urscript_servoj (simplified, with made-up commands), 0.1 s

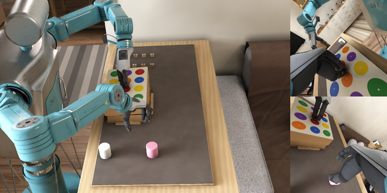R joints 136 55 -121 121 92 -44 22, 487 -166 129, 0 -1 -100, 71 70 0, 55, tips 15 12 124, 24 82 125, 6 82 125. L joints 105 44 -82 117 105 -61 -19, 430 68 137, 6 0 -100, 0 100 0, 6, tips 16 -34 124, 24 -55 126, 6 -55 125. Torso joints 226. Base. Camera 600 -1106 997, -6 78 -62, 100 3 -6
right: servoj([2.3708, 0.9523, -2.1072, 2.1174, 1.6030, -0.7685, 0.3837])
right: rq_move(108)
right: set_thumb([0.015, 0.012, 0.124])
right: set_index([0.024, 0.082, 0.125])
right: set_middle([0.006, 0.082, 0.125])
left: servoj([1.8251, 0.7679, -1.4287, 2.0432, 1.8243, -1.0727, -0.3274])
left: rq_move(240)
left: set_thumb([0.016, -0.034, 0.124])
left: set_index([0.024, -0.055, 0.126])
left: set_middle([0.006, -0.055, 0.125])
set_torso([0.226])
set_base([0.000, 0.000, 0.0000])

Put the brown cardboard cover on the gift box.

left: servoj([1.8100, 0.7732, -1.4352, 2.0512, 1.8090, -1.0619, -0.3289])
left: rq_move(255)
left: set_thumb([0.017, -0.045, 0.120])
left: set_index([0.023, -0.049, 0.123])
left: set_middle([0.006, -0.052, 0.123])
